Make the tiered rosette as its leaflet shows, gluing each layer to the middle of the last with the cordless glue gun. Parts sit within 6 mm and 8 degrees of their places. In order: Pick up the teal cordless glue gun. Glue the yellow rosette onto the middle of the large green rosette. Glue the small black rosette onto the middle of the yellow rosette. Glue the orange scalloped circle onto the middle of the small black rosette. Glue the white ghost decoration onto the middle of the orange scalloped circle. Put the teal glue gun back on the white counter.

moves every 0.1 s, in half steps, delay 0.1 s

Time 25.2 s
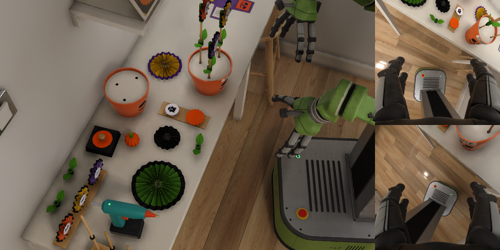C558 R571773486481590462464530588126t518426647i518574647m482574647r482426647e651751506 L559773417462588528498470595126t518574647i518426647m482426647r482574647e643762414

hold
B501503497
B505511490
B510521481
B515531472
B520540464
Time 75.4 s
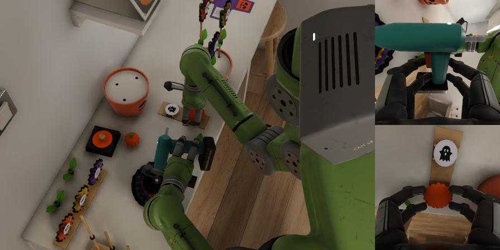C558 R501813453500600500520500598040t519473632i518528631m482530631r482471631e548761392 L496789409521541589521409537038t518526646i518472646m482483646r482526646e531759292

R476484444 L515476437510502503500t500497499r499491498
R466494424 L522486418514504503500i499506499m499513496r499492498
R461498411500502500500 L521492408518504505500m499512496
R459498405 L517496406518504505500
R457500405 L511500407518504505500
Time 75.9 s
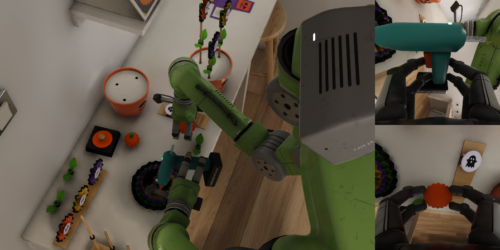C558 R493810437500600501520499598040t519473632i518528631m482530631r482471631e551759387 L500785392522533592525407527039t518527646i518471646m482483647r482526646e542758281

R457502405 L507502409518504505500
R457500405498502500500 L504504419516504503500
R455500407 L501506432514504503500
R460500415 L498506446512504501500
R465500426496502502500 L499504462508504501500
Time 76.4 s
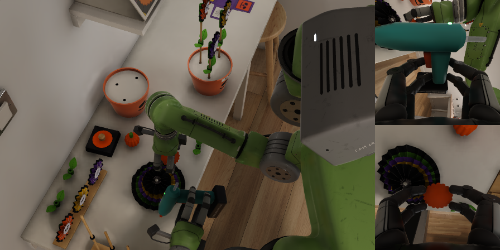C558 R481810412501600502521498598040t519473632i518528631m482530631r482471631e553757386 L501785369523520595530405512039t518527646i518471646m482483647r482526646e556757280

R474500444 L501500480
R483498463 L502500494
R493500480
R497500492
hold
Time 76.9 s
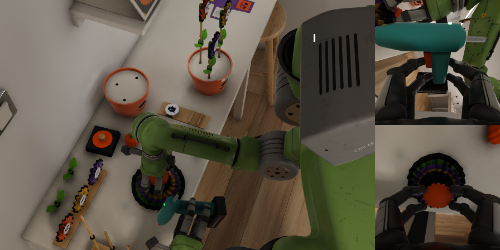C558 R475810398500600500522500597040t519473632i518528631m482530631r482471631e550756386 L501785364525516595531405508039t518527646i518471646m482483647r482526646e557757282

R500498498 L502498500502500500500
hold
hold
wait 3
R502500502 L500500500
hold
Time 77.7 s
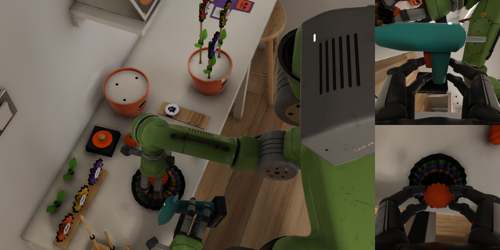C558 R474810398500600500522500597040t519473632i518528631m482530631r482471631e550756386 L501785364525516596531405508039t518527646i518471646m482483647r482526646e557757282

hold
R500500500
L502498500
hold
R500508498
R498516498502500500500
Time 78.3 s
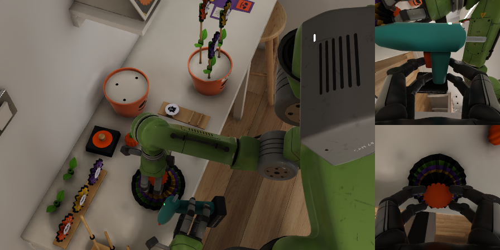C558 R474810398500600500522500597040t519473632i518528631m482530631r482471631e550756386 L501786364525516596531405508039t518527646i518471646m482483647r482526646e556757282

R498516498
R498512500
R500506500
hold
hold
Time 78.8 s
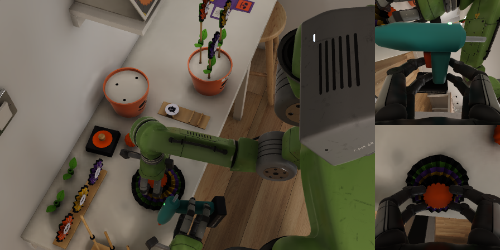C558 R473814398500600501522499597040t519473632i518528631m482530631r482471631e549757386 L501786364525516596531405508039t518527646i518471646m482483647r482526646e557757282

Rt500503499i500496499m500496499r500504499
Rt499500500i500499500m500499500r500501500
Rt500499500i500501500m500501500r500499500
Rt500498500i500502500m500502500r500498500
Rt500497500i500503500m500503500r500497500
Rt500496500i500504500m500503502r500496502
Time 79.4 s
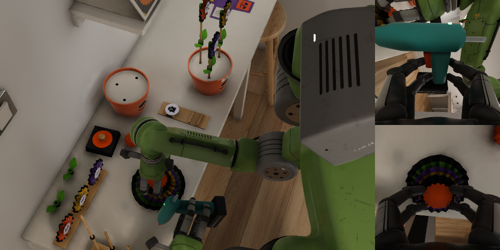C558 R473814398500600501522499597042t518471632i518529631m482531631r482470631e550757386 L501786364525516596531405508039t518527646i518471646m482483647r482526646e557757282

Rt500496501i500505502m500503502
Ri500503502r500498502
Rt500498501
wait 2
R502480506 L502494528494498498500
R501464516500496502500 L502490560490498497500
